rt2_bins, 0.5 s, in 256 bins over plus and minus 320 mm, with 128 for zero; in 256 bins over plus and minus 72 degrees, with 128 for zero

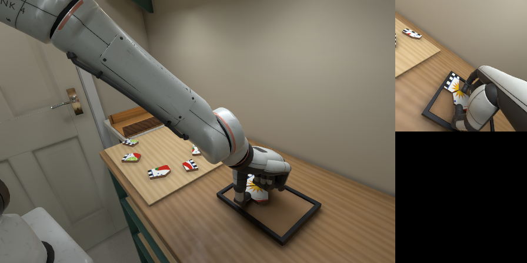R 554 -289 18, 5 2 -100, 97 -25 4, 23, tips 24 36 155, 24 97 157, 9 64 89, -14 60 80, -31 60 72. Base. Camera 114 -495 455, 68 59 -44, 61 -78 -11

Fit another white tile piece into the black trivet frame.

0 128 128 130 128 128 128 208 128 125 129 128 130 129 128 128 128 128 128 128 128 128 128 128 128 128
